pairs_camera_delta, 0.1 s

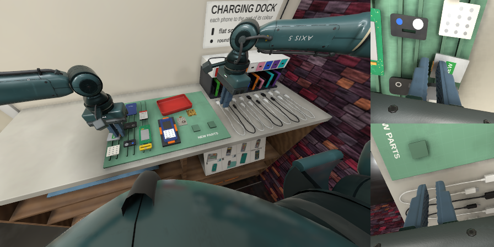R 147 -78 462, 0 67 74, -27 -72 65, 12. L -245 36 460, 1 68 74, -98 15 -12, 12. Base. Head -15 47. Camera 394, 0 -68 -74

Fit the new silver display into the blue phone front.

R: position x=+0 y=+0 z=+0 | L: position x=+0 y=+3 z=+3 | base forward=+0 left=+0 turn_left=+0.0
